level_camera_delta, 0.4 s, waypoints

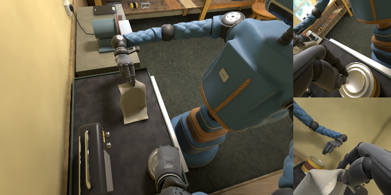R -48 493 391, 18 68 -71, 17 -73 -66, 0, tips 14 40 123, 24 56 126, 6 45 64, -14 43 57. L 92 513 65, 0 100 0, -10 0 -99, 0, tips 13 -42 121, 24 -50 124, 6 -44 69, -13 -41 61. Camera 670, 4 84 54, 100 -4 0

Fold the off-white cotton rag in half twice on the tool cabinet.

R486533556500500500501t504514496i499484494m500500500r500500500 L500500500t501499499i500500500m500500501r500500500
